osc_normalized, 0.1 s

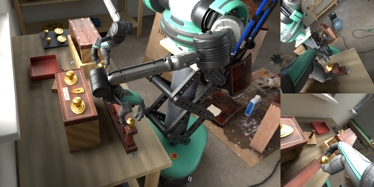R 441 -63 145, 1 0 -100, 26 -97 0, 36, tips 15 22 124, 24 72 125, 6 73 125, -10 40 66, -21 39 60. L 505 280 143, 0 0 -100, 100 9 0, 38, tips 15 -20 124, 24 -73 125, 6 -74 125, -10 -40 66, -22 -39 60. Camera 838 775 773, -45 -61 -65, -83 55 6

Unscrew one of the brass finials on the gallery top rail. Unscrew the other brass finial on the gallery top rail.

[0.000, -0.003, -0.003, 0.000, 0.000, 0.000, 0.42, 0.000, 0.006, 0.000, 0.000, -0.010, 0.000, 0.000, -0.010, 0.000, 0.000, 0.000, 0.000, 0.000, 0.000, 0.000, -0.001, -0.002, -0.004, 0.000, 0.000, 0.000, 0.34, 0.000, -0.006, 0.000, 0.000, 0.008, 0.000, 0.000, 0.008, 0.000, 0.000, 0.000, 0.000, 0.000, 0.000, 0.000]
